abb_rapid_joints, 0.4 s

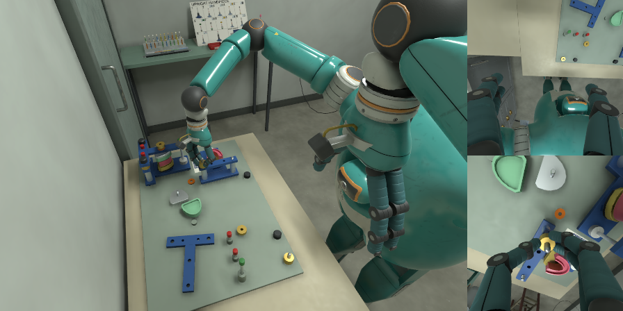R joints 117 82 -108 104 105 -70 96, 482 -323 105, 1 0 -100, 55 -83 0, 14, tips 0 -15 143, 12 13 146, -12 19 147. L joints 128 66 -54 106 -51 115 -7, 342 146 405, 0 0 -100, 0 -100 0, 126, tips 0 75 145, 12 -74 147, -12 -74 147. Torso joints 444. Base. Camera 565 336 707, -21 -72 -66, -95 30 -2
T_ROB_R: MoveAbsJ [117.4,82.2,-108.1,103.8,105.0,-69.6,96.4], vmax, fine, tool0;
T_ROB_R: g_MoveTo 14.0;
T_ROB_R: Set_thumb [0.0,-14.8,143.4];
T_ROB_R: Set_index [11.5,13.3,145.5];
T_ROB_R: Set_middle [-11.5,19.2,146.7];
T_ROB_L: MoveAbsJ [127.8,65.7,-54.5,106.3,-51.2,115.1,-6.7], vmax, fine, tool0;
T_ROB_L: g_MoveTo 126.1;
T_ROB_L: Set_thumb [0.0,75.1,145.4];
T_ROB_L: Set_index [11.5,-74.0,146.6];
T_ROB_L: Set_middle [-11.5,-74.0,146.6];
Set_torso [443.8];
Set_base [0.0,0.0,0.0];

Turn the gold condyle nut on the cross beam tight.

T_ROB_R: MoveAbsJ [117.9,82.0,-109.8,103.6,105.5,-68.4,120.9], vmax, fine, tool0;
T_ROB_R: g_MoveTo 0.4;
T_ROB_R: Set_thumb [0.0,23.3,117.3];
T_ROB_R: Set_index [11.5,-17.6,128.5];
T_ROB_R: Set_middle [-11.5,-21.0,124.0];
T_ROB_L: MoveAbsJ [127.7,65.6,-54.5,106.3,-51.3,115.1,-6.7], vmax, fine, tool0;
Set_base [-0.1,0.0,0.0];
